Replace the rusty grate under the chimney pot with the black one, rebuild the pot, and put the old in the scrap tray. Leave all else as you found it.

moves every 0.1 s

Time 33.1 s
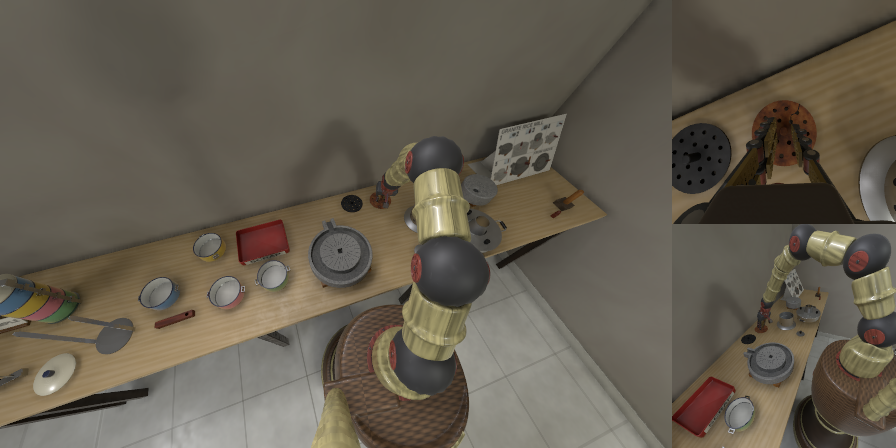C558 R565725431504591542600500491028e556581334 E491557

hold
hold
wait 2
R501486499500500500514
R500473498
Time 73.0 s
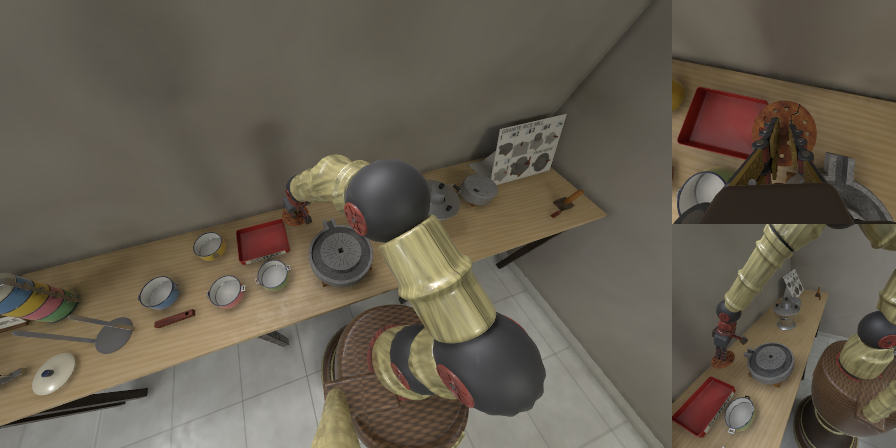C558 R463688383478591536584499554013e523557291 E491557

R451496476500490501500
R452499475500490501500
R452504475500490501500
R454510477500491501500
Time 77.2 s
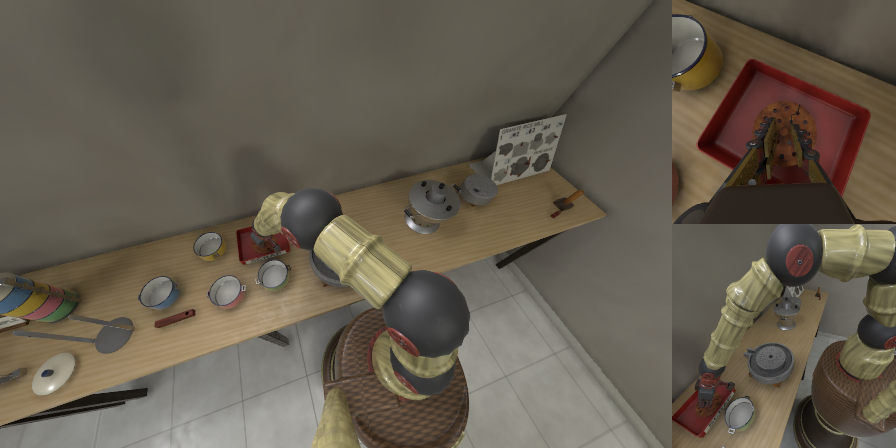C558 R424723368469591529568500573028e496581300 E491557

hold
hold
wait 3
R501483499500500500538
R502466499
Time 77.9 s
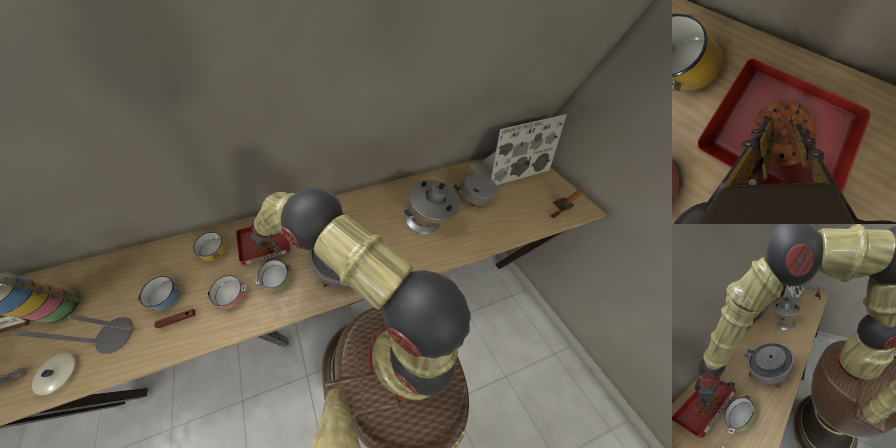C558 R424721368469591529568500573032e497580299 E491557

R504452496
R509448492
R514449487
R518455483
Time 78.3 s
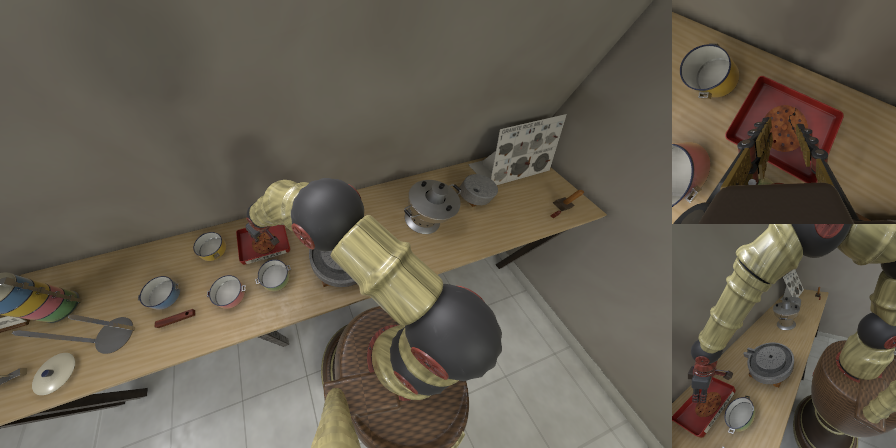C558 R427701365469590529568500573043e505566292 E491557

R518467483
R515478486
R509490492
R503496498
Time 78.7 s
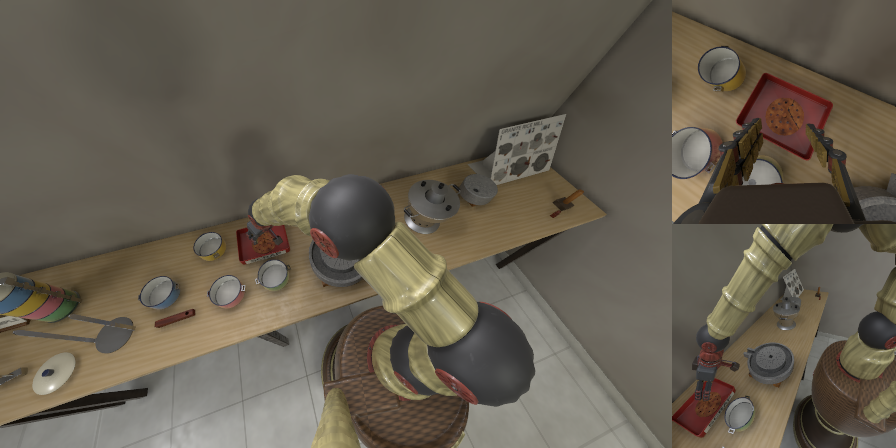C558 R432691360469590529568500573070e511558286 E491557

hold
hold
hold
hold
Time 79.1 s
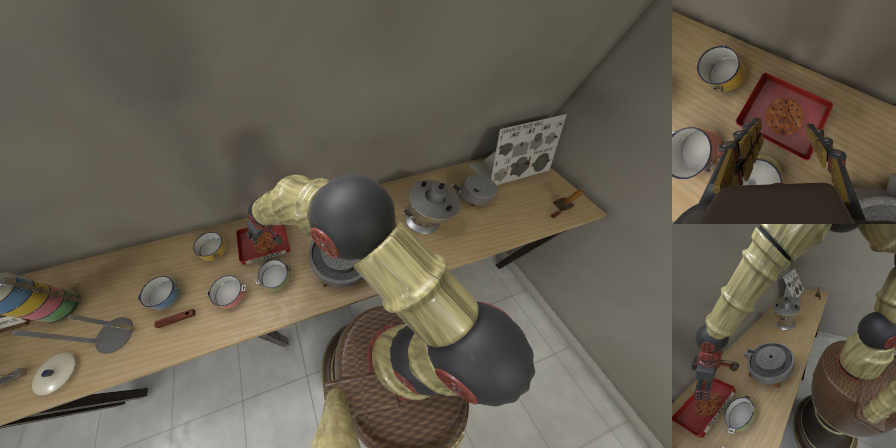C558 R433691360469591529568500573070e512558286 E491557

R502497498
hold
R502498498
hold
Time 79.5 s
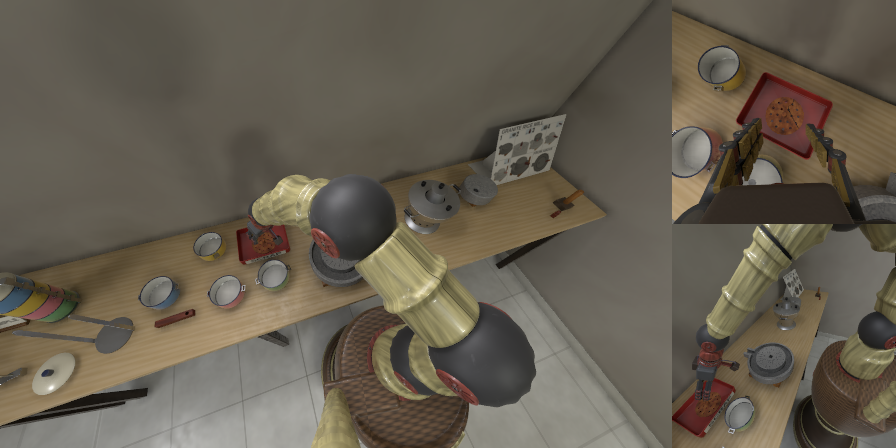C558 R433691360469591529568500573070e512558286 E491557

R501498499
hold
hold
hold
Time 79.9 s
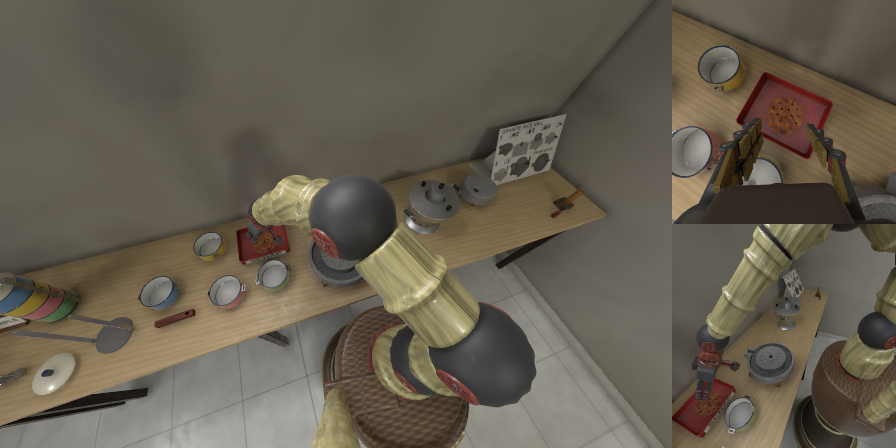C558 R433691360469591529568500573070e512558286 E491557

hold
hold
hold
hold
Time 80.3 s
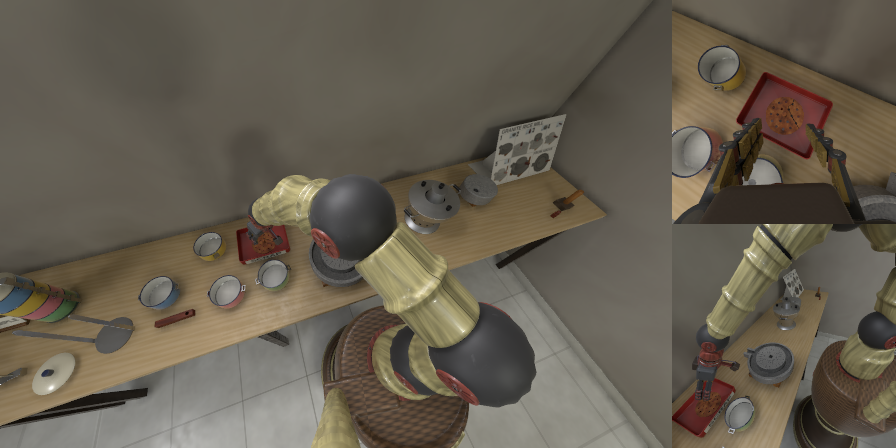C558 R433691360469591529568500573070e512558286 E491557

done
